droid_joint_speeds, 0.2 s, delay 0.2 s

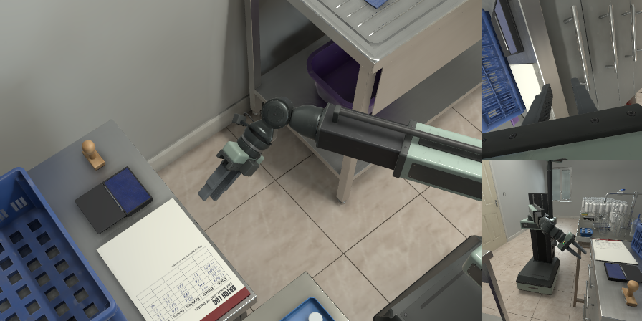R joints -31 157 48 -64 21, 634 555 154, 2 79 -61, -1 -61 -79, 34. Torso joints 570. Camera -2 875 1483, 43 -28 -86, -61 -79 -5

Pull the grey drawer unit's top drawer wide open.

[0.00, 0.002, 0.01, 0.00, 0.00, 0.69, -0.101]
